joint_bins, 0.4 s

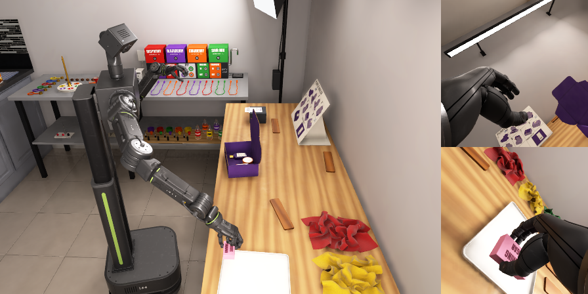R joints 42 80 -73 52 116 -24 -31, 424 -707 90, -4 -14 -99, 97 -24 0, 37, tips 13 13 104, 20 62 106, 5 62 105, -8 34 50, -18 33 46. L joints -14 33 53 125 114 -67 -42, 378 352 382, 63 -53 -57, -44 37 -82, 32, tips 12 -18 104, 18 -61 105, 4 -62 105, -11 -62 102, -23 -64 91. Torso joints 857. Base. Camera 251 -1585 1037, 15 85 -51, 98 -19 -3

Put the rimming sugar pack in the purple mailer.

130 132 129 133 122 125 134 71 128 128 128 128 128 128 128 128 128 128 128 126 128 129 126 128 128 128 128 128 128 128 100 128 128 128 128 128 128 128 128 128 128 128 128 128 128 128 128 128 128 128
